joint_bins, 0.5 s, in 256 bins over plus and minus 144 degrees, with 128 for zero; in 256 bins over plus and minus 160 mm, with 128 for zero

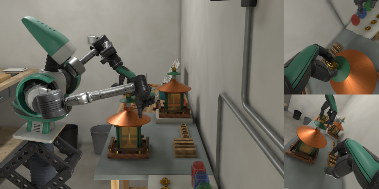R joints 112 66 -93 80 148 -82 -69, 506 -263 283, -2 34 -94, 11 94 34, 24, tips 15 20 124, 15 74 125, 6 43 74, -10 40 66, -21 39 59. L joints 138 31 -100 116 91 -72 72, 431 -15 304, -1 0 -100, -96 28 1, 20, tips 15 -29 124, 24 -64 125, 6 -65 125, -10 -42 56, -22 -41 51. Torso joints 225. Base. Camera 573 -1692 700, -4 97 -23, 100 4 -1

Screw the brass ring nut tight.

129 128 126 128 129 128 127 65 128 128 128 128 128 128 128 128 128 128 128 128 128 128 128 110 133 141 118 148 133 61 14 128 128 128 128 128 128 128 128 128 128 128 128 128 128 128 129 128 128 128
